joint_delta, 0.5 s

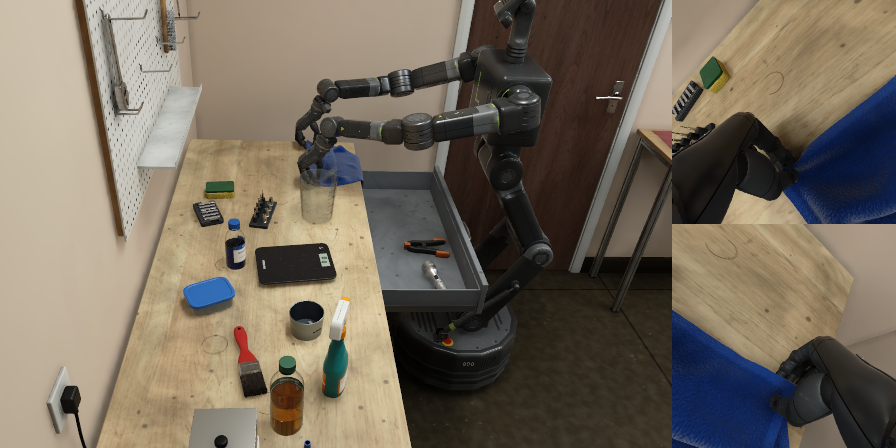R joints 64 20 -54 50 47 -67 19, 650 -204 180, -20 0 -98, 98 6 -20, 19, tips 15 30 124, 21 63 126, 4 64 126, -13 65 122, -28 66 110. L joints 78 6 -94 42 70 -57 40, 644 55 175, -20 0 -98, -98 6 20, 0, tips 16 -31 125, 21 -46 124, 6 -46 124, -12 -47 121, -28 -48 109. Torso joints 390. Base. Camera 723 1909 1242, -8 -82 -56, -100 6 5

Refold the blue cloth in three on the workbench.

R511511505529500472512509t500496501i500506499m500505500r501504500l501505499 L500500500501500500501500t503469487i498514493m499506496l500500500 B500500500
